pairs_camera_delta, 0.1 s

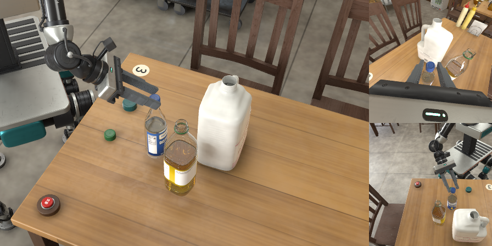R -83 -70 1326, 76 33 56, 15 75 -64, 45. Camera 1205, 2 -65 -76

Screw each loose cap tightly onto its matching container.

position x=+0 y=+0 z=+0 rotation rx=+0.0 ry=+0.1 rz=+0.0 grip=-40
